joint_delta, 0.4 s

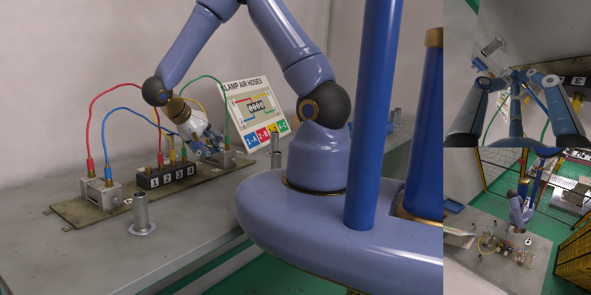R joints 17 33 39 122 -56 79 49, 384 -69 138, -17 -70 -69, 95 5 -29, 4, tips 0 -6 141, 12 2 144, -11 2 144. Torso joints 590. Base. Camera -154 749 428, 51 -81 -29, -85 -53 -1

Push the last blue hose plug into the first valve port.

R444439515556433436757496t500503499i485496492m515496492 B500500500
